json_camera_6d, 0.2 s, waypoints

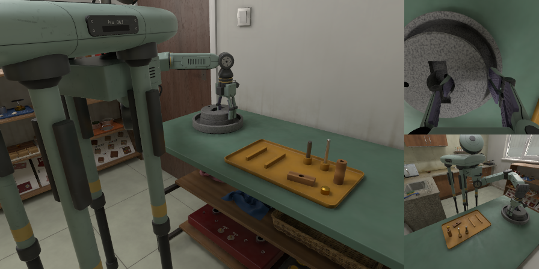R 112 -99 1264, 3 92 39, 68 26 -69, 70. Base. Camera 474, -4 -92 -39
{"arm": {"position": [0.112, -0.099, 1.264], "rotation": [0.734, -0.285, 0.616, 0.678, 0.262, -0.687], "gripper": 0.070}, "base": [0.000, 0.000, 0.000]}

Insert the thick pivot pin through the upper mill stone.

{"arm": {"position": [0.111, -0.113, 1.257], "rotation": [0.734, -0.285, 0.617, 0.678, 0.262, -0.687], "gripper": 0.070}, "base": [0.000, 0.000, 0.000]}
